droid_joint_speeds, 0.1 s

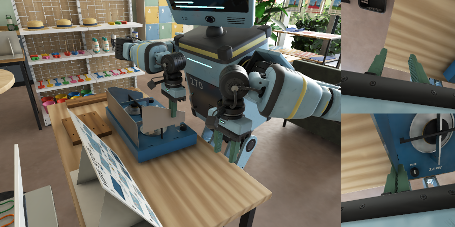R joints 116 2 -88 109 99 -89 109, 305 68 179, 0 0 -100, -3 -100 0, 2. L joints 142 83 -110 125 101 -100 45, 341 403 216, 0 1 -100, 6 -100 -1, 46. Torso joints 476. Base. Camera 745 780 614, -46 -76 -46, -86 52 0

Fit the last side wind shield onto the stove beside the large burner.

[-0.22, 0.01, -0.20, 0.02, -0.25, 0.11, 0.00, 1.00, 0.00, 0.00, 0.00, 0.00, 0.00, 0.00, 0.00, 0.58, 0.000, 0.000, 0.000, 0.00]
